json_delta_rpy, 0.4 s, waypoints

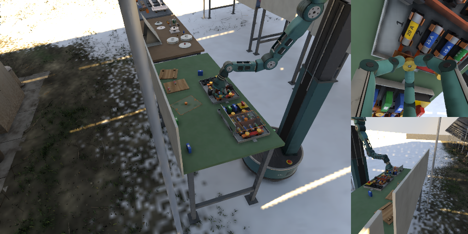R 536 -1 903, -13 -2 -99, -97 -19 13, 20, tips 0 -18 151, 16 9 151, -16 9 152. Base. Camera 791 1235 1890, 6 -72 -69, -100 0 -9

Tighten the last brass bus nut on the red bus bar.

{"arm": {"position": {"x": -0.8, "y": 0.2, "z": 2.2}, "rotation": {"roll": -0.2, "pitch": -0.2, "yaw": -2.5}, "grip": 0.03, "thumb": {"thumb_x": 0.0, "thumb_y": 5.1, "thumb_z": -2.0}, "index": {"index_x": -7.9, "index_y": -4.9, "index_z": -3.9}, "middle": {"middle_x": 9.9, "middle_y": -7.0, "middle_z": -5.0}}, "base": {"forward": -0.1, "left": 0.0, "turn_left": 0.0}}
